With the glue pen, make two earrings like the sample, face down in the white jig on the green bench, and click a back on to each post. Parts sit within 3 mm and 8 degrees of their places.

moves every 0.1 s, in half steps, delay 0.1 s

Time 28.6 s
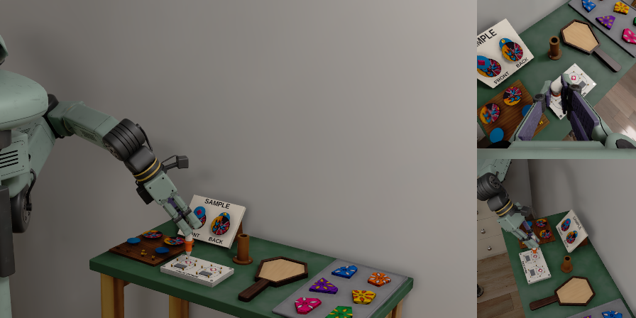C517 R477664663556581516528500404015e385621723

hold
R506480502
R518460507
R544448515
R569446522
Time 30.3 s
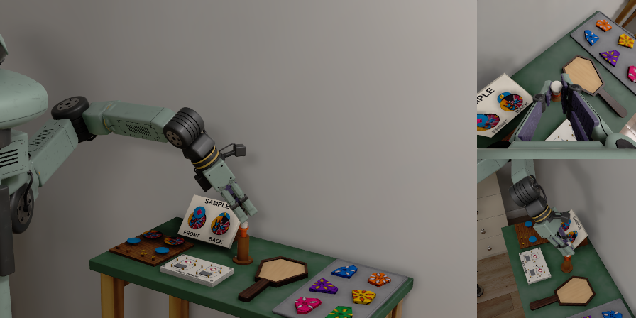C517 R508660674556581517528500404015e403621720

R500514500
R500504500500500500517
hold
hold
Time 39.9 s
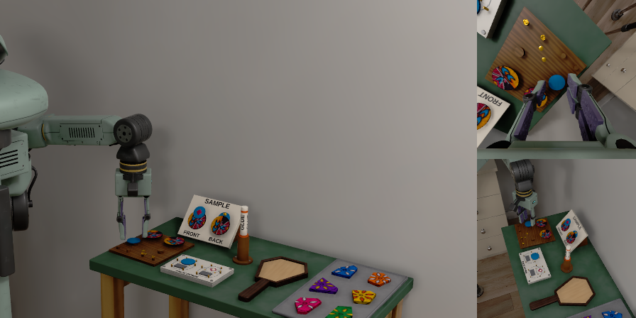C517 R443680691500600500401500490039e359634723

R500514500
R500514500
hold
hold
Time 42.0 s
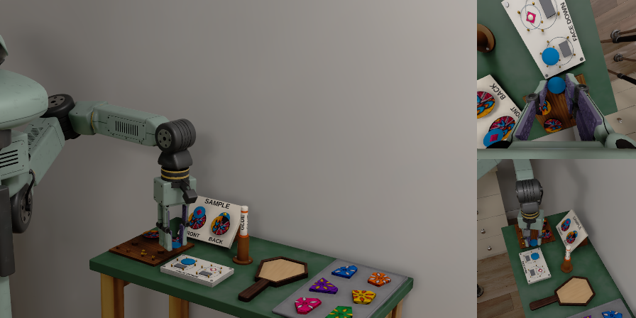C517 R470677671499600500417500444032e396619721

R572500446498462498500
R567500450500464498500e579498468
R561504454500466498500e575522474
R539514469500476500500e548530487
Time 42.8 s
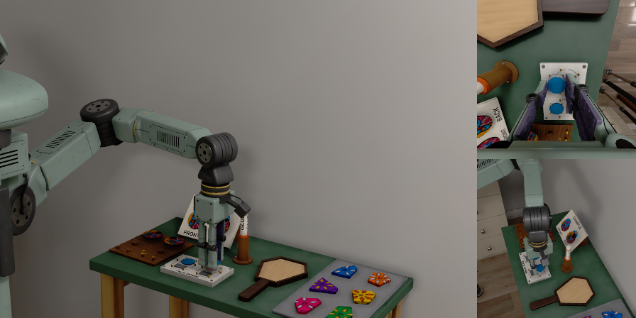C517 R491680655500600500448500415032e422620712

hold
R500506500
R500510500
R500512500
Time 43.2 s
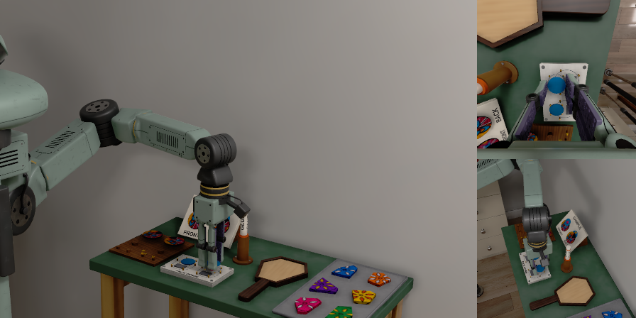C517 R491681655500600500447500415032e422620712

R500512500
hold
R500502500500498500504
R500500500
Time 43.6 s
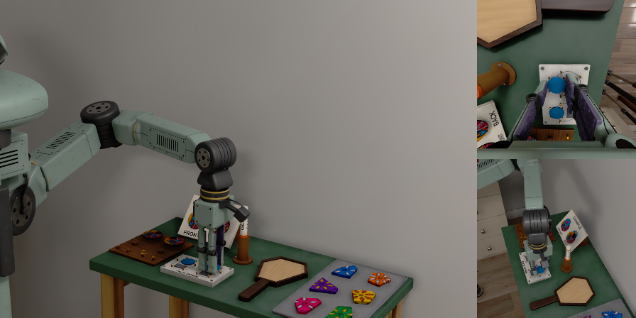C517 R492683655500600500448500415032e422621712

R500500500500500500500
hold
hold
R500498500
hold
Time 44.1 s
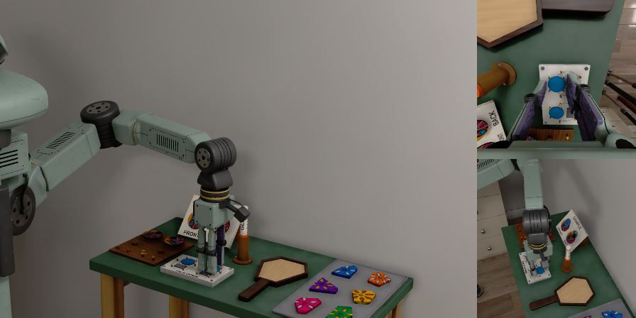C517 R492682655500600500448500415036e422621712

R500498500
R500498500500500500486
hold
hold
hold
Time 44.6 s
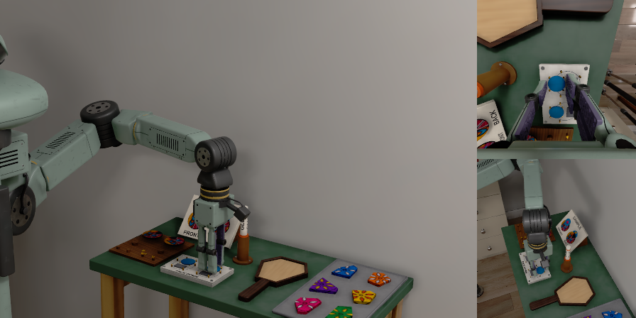C517 R492682655500600500448500415031e422621712

hold
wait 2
R500502500
R500504500
R500506500
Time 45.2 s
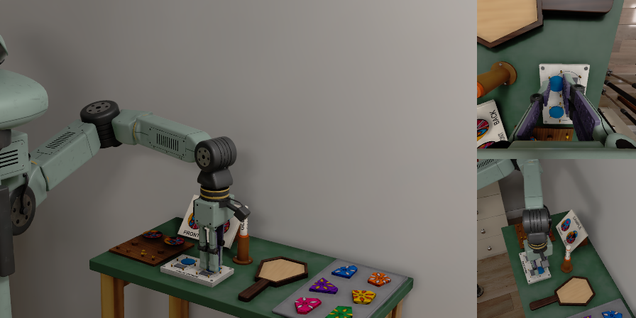C517 R492682655500600500448500415022e422621712

hold
R500502500
hold
hold
R500482502500506500500
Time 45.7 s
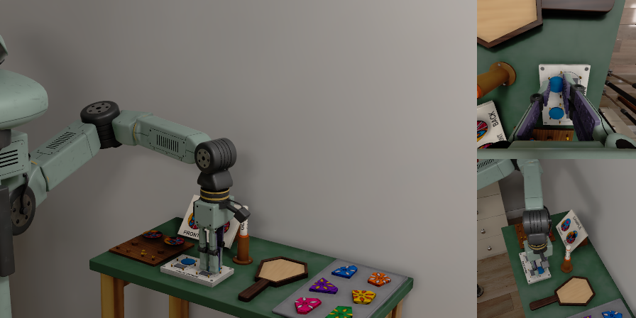C517 R492683655500600500448500415022e422621712

R500462504502514496503
R502458508502528492500
R504466512504544490504
R504472516506552488500
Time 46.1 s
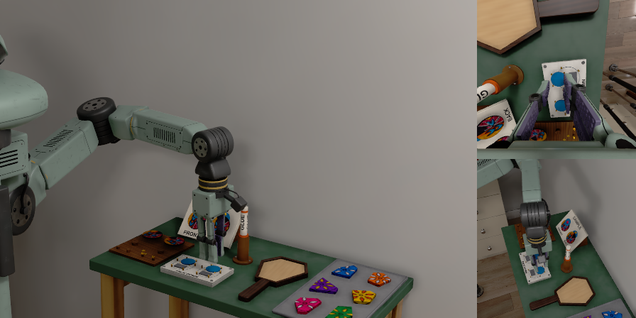C517 R492676656504600501435503424026e420619713

R504474516508552488500
R504476516510554488500
R504476516512554488504
R504476516512552488500
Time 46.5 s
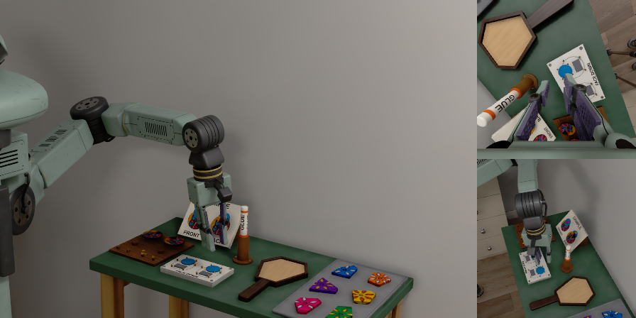C517 R492670660514599504411515456027e416619715

R504476514512550488503
R504478514514552488500
R504478516516552490500
R502478516518550491500
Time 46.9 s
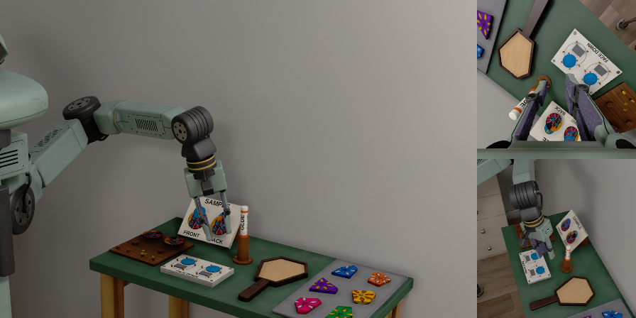C517 R493665663525597507403525495033e411620717

R504476516520550491504
R504476516522550491500
R504476514522550493500
R506478514522550493500
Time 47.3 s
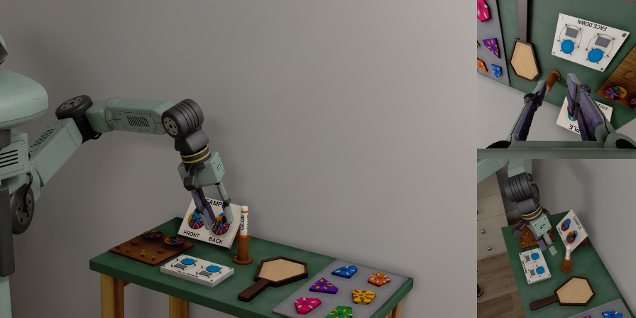C517 R494659667535593511413529539037e406620719

R508480514524550493503
R508482514526548493500
R510484512526546493500
R514488512528546493500
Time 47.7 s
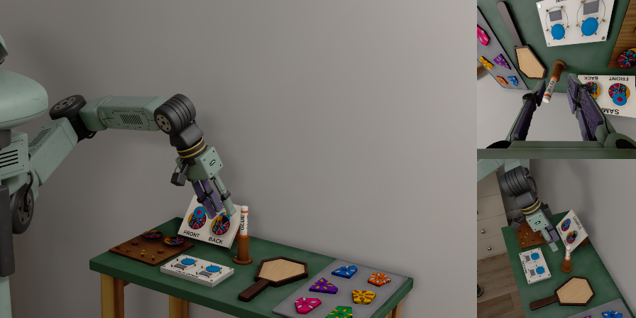C517 R495656669544589513432523569040e403620720

R518492511528546493500e492510506
R520496509528542493500e496510504
R522500507528538495500e500506502
R518502507522530497500
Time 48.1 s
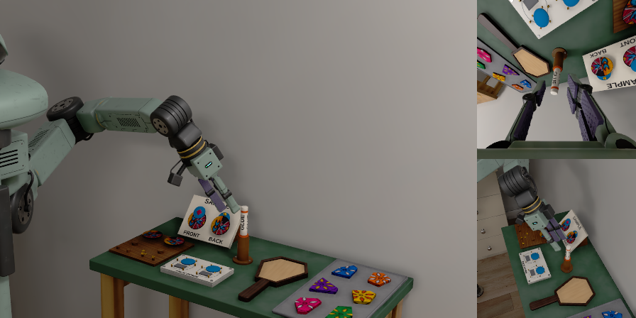C517 R499654672553584516459509591040e401621721

R514502504514520496500
R506502502506510498500
hold
R500500500500500500500
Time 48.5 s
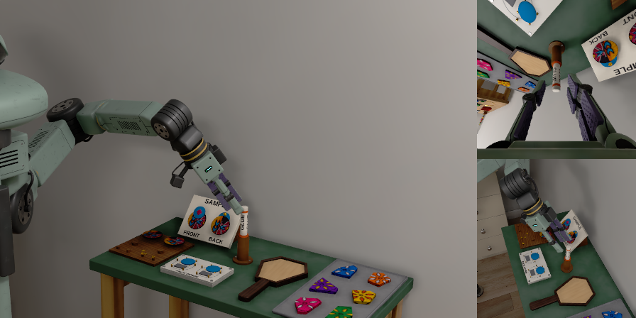C517 R501655672556581516472500596040e401622721

hold
R502502500500500500496
R510516502
R520530505500500500491
R524534507
R522530507500500500495
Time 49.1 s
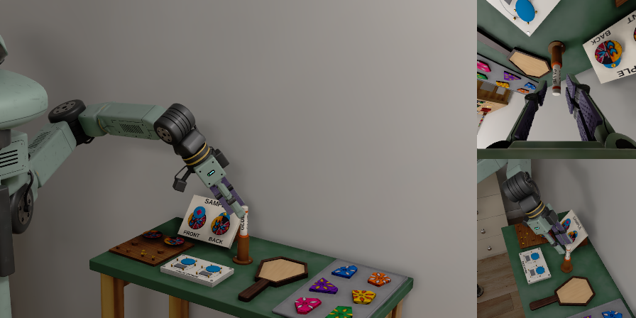C517 R504658673556581516472500596032e402624721

R518524505
R514520502
R508510502
hold
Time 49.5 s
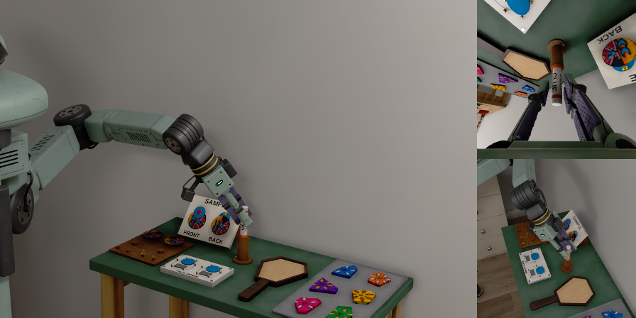C517 R508664674556581516472500596027e405626721

R500500500
R500500500500500500484
hold
hold
hold
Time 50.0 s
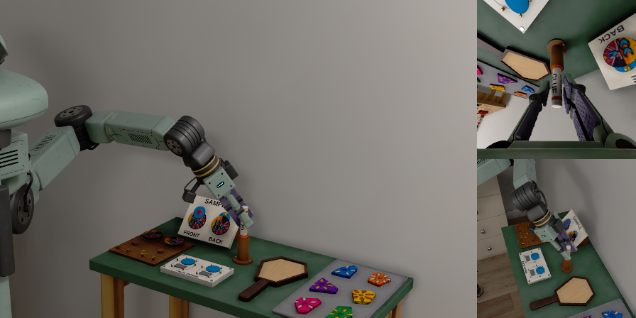C517 R508664674556581516472500596018e405626721

hold
hold
R500500500500500500495
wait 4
R498480500
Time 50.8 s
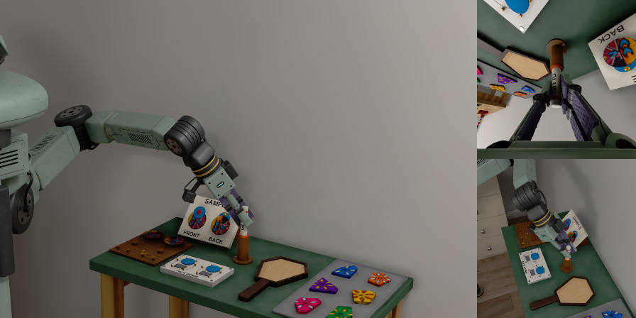C517 R508664674556581516472500596015e405626721

R498458500
R500436500
R498426496
R483438480
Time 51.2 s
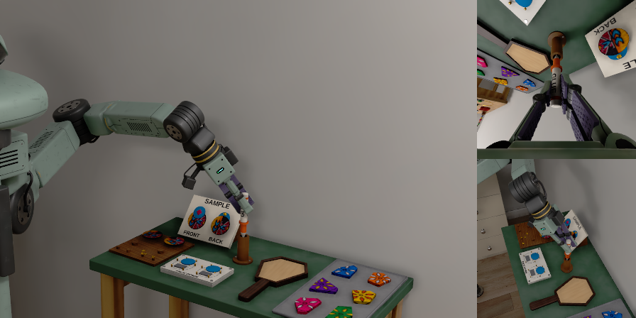C517 R508651674556581516472500596015e404620719

R465468461e498480494
R455510453e496496500
R455546451e498508504
R457560455e500512504
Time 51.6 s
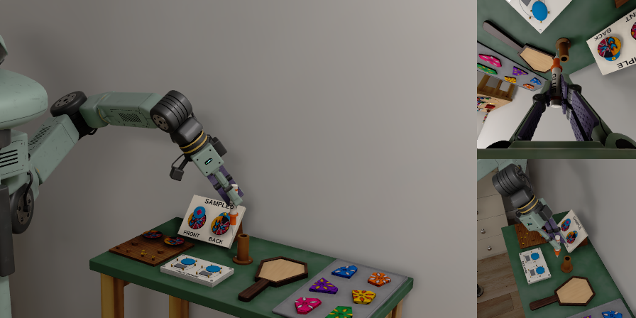C517 R500650666556581516472500596015e404618719

R463554461e504512502
R473540471
R483528480
R492520490500500500500
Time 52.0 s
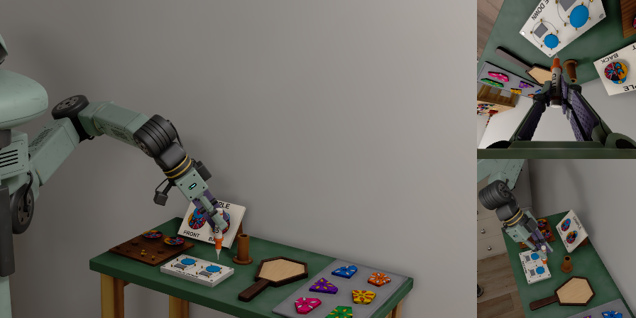C517 R493661658556581516472500596015e404620719

R496516496
R500510500
R500502500
R494492496
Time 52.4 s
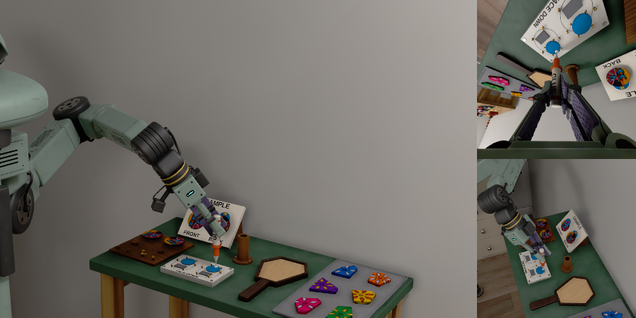C517 R493663657556581516472500596015e405621719

R486484490
R480488487
R482498487
R488510492
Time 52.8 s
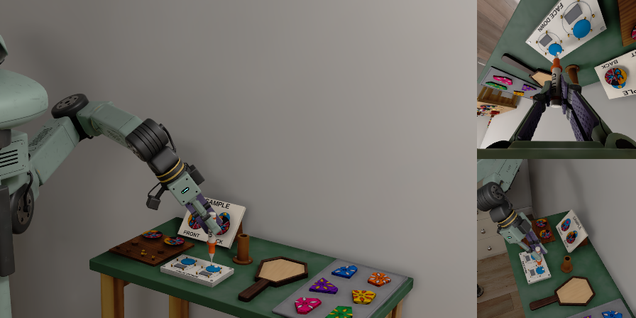C517 R489661655556581516472500596015e404619719

R496514496
R500510498
R500502500
R492488506
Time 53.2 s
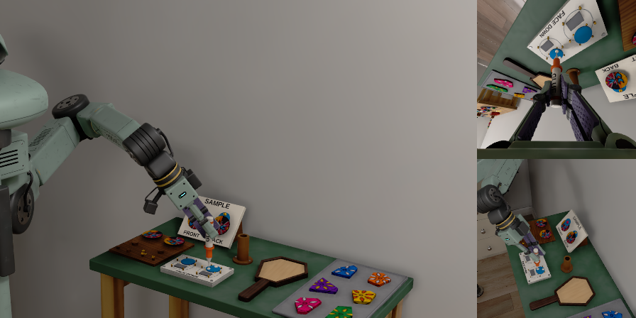C517 R489663654556581516472500596015e404619719

R480480513
R461484525
R449494533
R455504529
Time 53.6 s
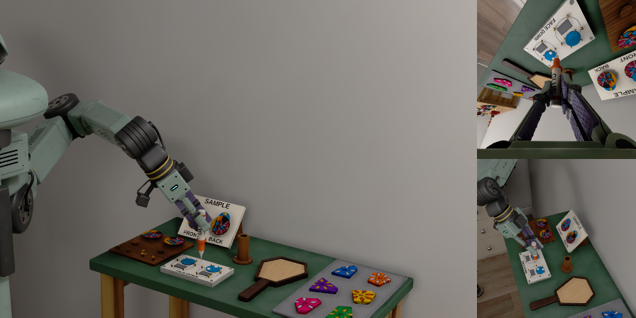C517 R481660659556581516472500596015e394621722

R472510517
R488514508
R496516504
hold
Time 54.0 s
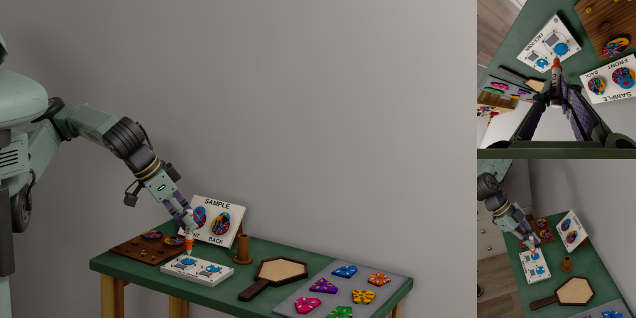C517 R477663661556581516472500596015e389623723

hold
R502492508
R504484516e492506502
R505490522e488512504
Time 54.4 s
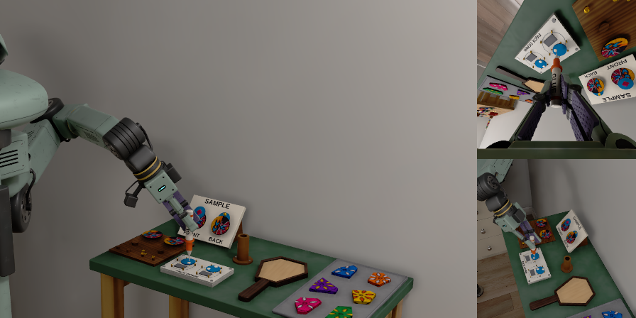C517 R477662662556581516472500596015e388623723

R505500522e488514504
R504510514
R500512504
R500510500
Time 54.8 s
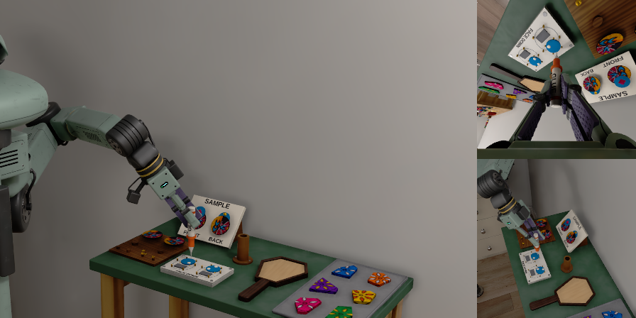C517 R478663666556581516472500596015e386626724

hold
hold
hold
R506480502
R518460505
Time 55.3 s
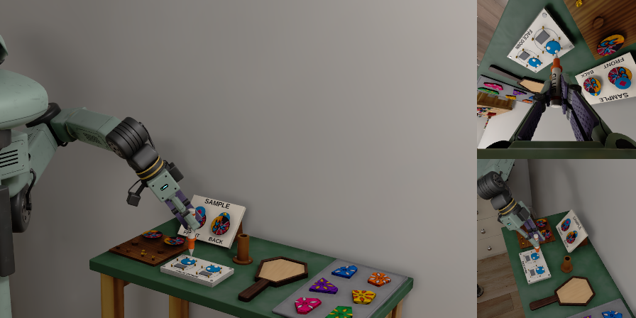C517 R478663666556581516472500596015e386626724

R542450511
R566450518
R579448520
R583448520
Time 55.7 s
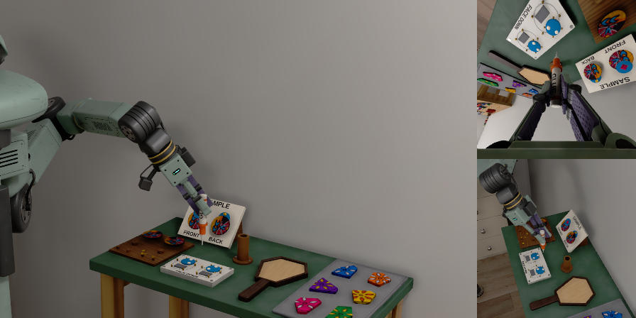C517 R489652669555582516472500596015e394620722

R585462522
R579484522
R554514516
R528538507
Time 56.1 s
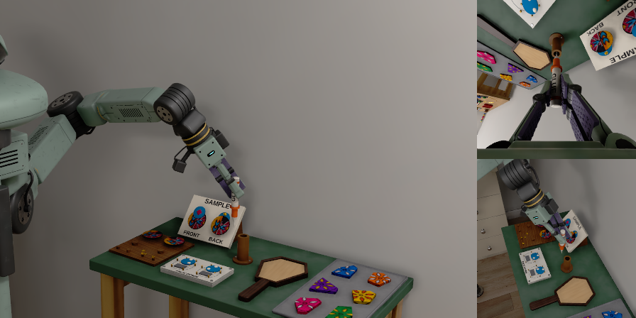C517 R504646673555582516472500596015e403618719

R510552502e504528508
R502554500e502530508
R500548500e500526508
R498542500
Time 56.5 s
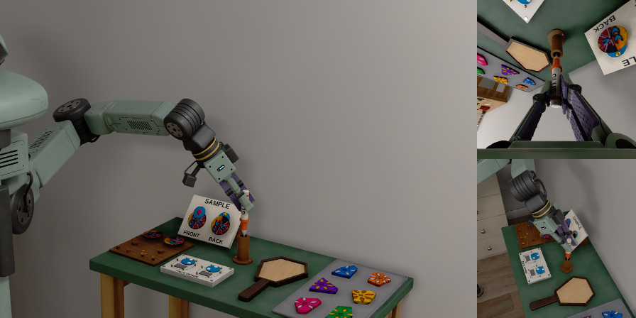C517 R508656674556581516472500596015e405623720

R498534500
R498526500
R500512500
R500504500500500500517
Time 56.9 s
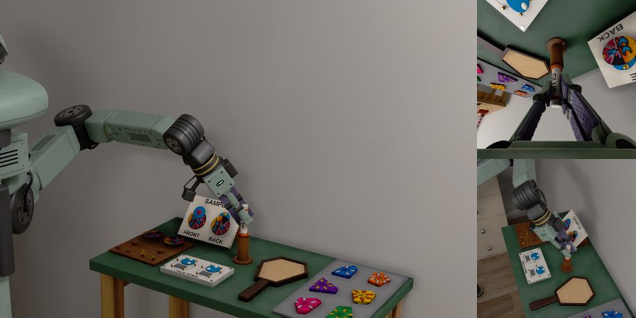C517 R508663674556581516472500596015e404626721

hold
hold
hold
hold
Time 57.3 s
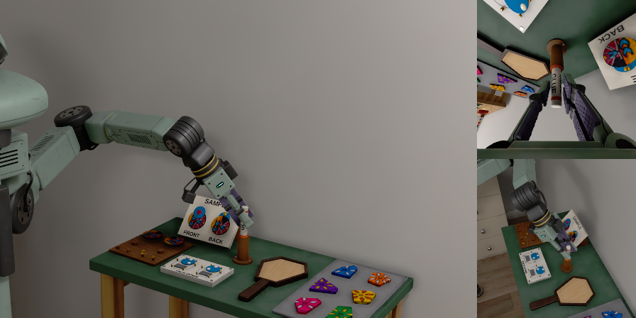C517 R508664674556581516472500596028e404627721

hold
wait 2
R486484496
R468468491500498502503
R444460490498498504500
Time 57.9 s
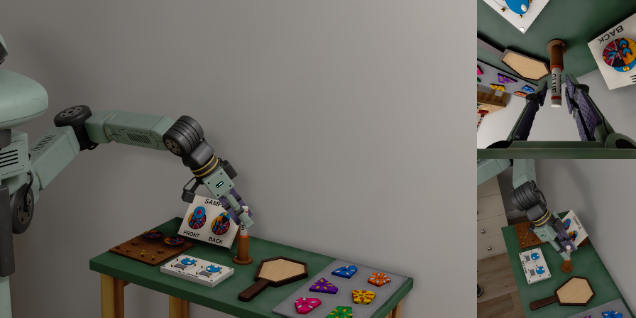C517 R506662674556581517471500596032e403624721

R428464490496496508500
R414488500490492516495
R410518507485488524491
R408532513485486528500e454518513
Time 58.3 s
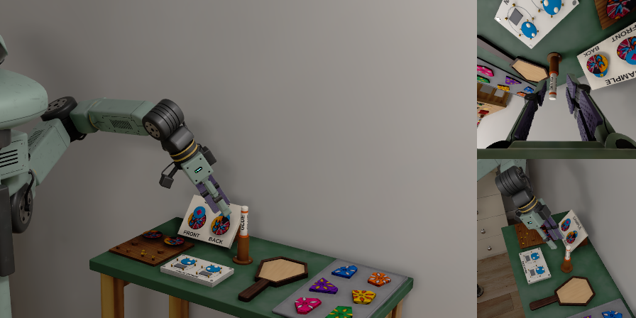C517 R490657672549586515467503594033e392622722

R408536513485486530492
R408536513485484530500
R408536513485484530495
R410536513487484530500
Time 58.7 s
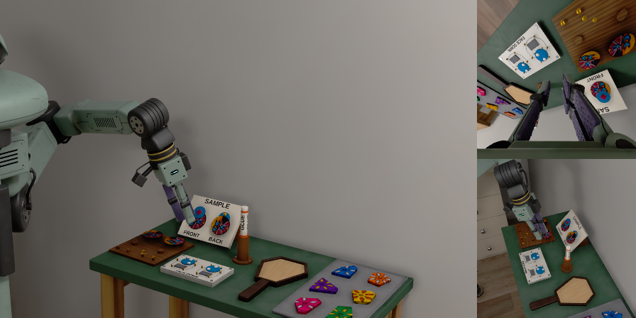C517 R470664675529595509456505590021e382626724

R414540514489484530495
R434548510489484530500
R456556507489486528500
R480550503493490520500
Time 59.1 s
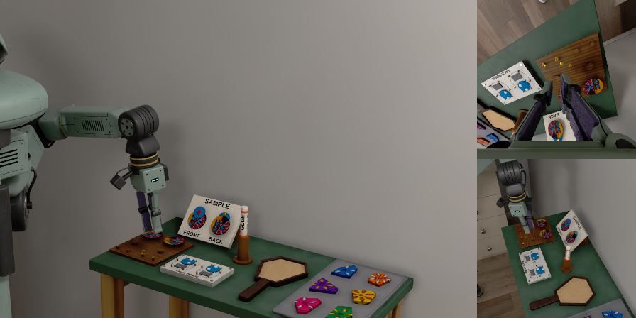C517 R454673677508600502445503584014e375630725

R494538500498492514500
R498520498
hold
R500500500
